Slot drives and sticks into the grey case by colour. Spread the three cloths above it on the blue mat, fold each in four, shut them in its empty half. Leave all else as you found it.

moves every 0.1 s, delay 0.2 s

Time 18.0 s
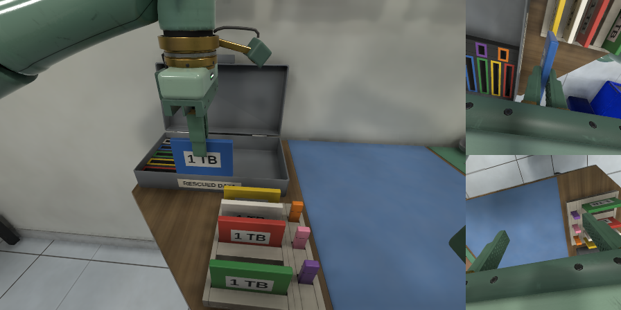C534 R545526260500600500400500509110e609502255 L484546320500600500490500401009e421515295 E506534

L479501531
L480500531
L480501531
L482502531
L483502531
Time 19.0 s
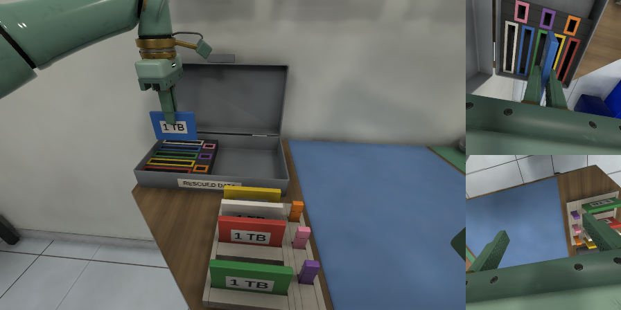C534 R545525260500600500400500509110e609501254 L464550354500600500490500400009e426515296 E506534

L496510512
L499505506
hold
hold
L500499499
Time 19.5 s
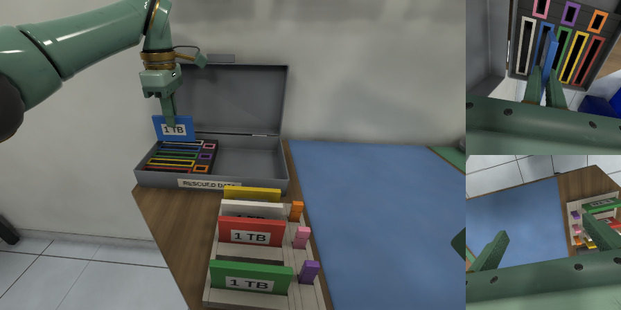C534 R545525260500600500400500509110e609501254 L462555361500600500490500401009e431517297 E506534

hold
L500501500
L501503500
L501504500
L501504501
L501504501500499500500
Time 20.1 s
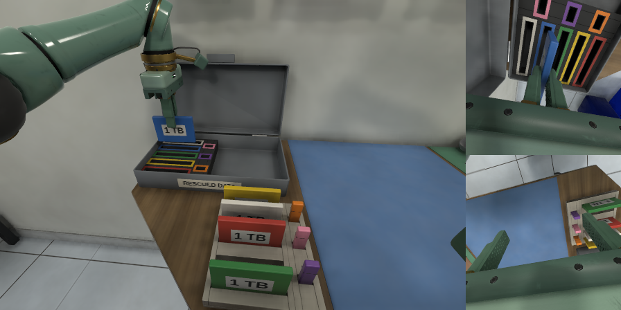C534 R545525260500600500400500509110e609501254 L462556361500600500490500401009e431518298 E506534

L501504501
L500504500500500500500
L500504500
L500504499
L500504499
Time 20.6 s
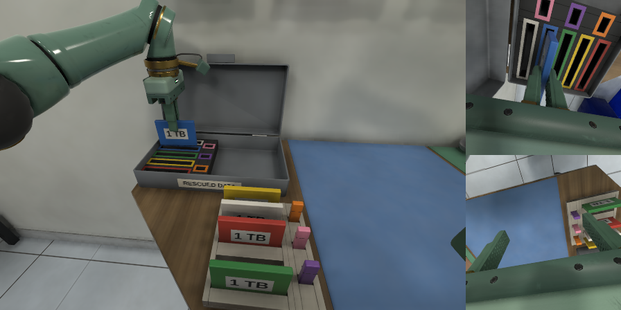C534 R545525260500600500400500509110e609501254 L463559362500600500491500400009e431520298 E506534

L500504499
L500504499
L500504499
L500504499
L499504499
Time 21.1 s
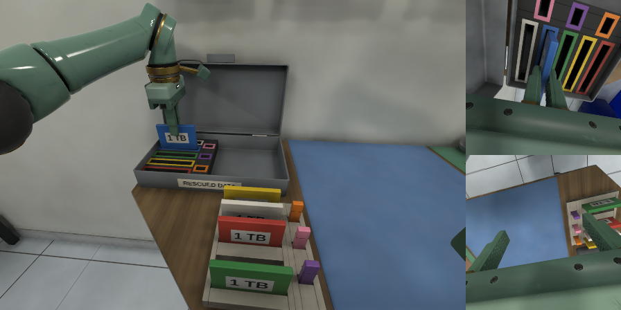C534 R545525260500600500400500509110e609501254 L463562362500600500490500400009e430521299 E506534

L499504499
L500504499
L500505499
L500505499
L500504499
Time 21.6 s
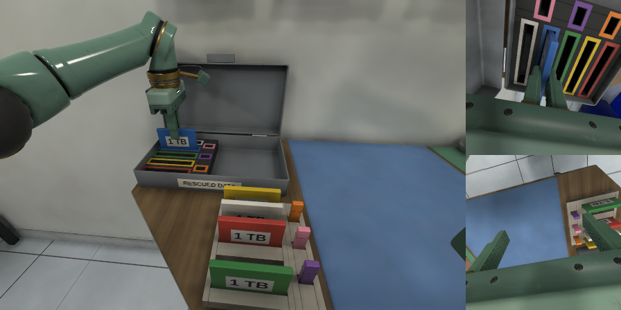C534 R545525260500600500400500509110e609501254 L463565362500600500490500400009e429523299 E506534

L500503499
L500504499
L500504499
L500504499
hold
